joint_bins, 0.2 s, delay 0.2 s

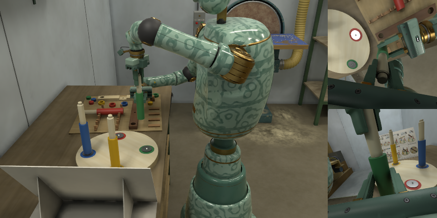R joints 11 34 -21 100 144 -75 -66, 394 -103 160, 6 100 0, 100 -6 0, 35. L joints 118 -7 -109 84 142 -86 66, 393 -98 258, 0 0 -100, -67 -74 0, 23. Torso joints 391. Base. Camera 359 1213 769, -5 -89 -45, -100 7 -2

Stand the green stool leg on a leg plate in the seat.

128 128 128 128 129 128 128 176 128 128 128 128 128 128 128 0 128 128 128 128
